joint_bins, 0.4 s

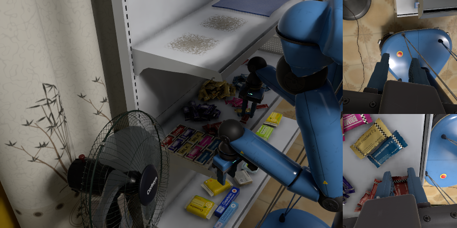R joints 6 -7 121 6 -110 78, 389 -226 750, 6 9 -99, -99 -14 -7, 27. L joints 3 -28 142 9 -109 -15, 269 194 784, 10 -14 -98, -26 -96 11, 36. Torso joints 581. Base. Camera -126 999 1669, 49 -65 -57, -82 -57 -5

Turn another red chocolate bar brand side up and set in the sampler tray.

164 123 142 195 132 71 46 123 153 116 179 129 160 98 128 128 128 128
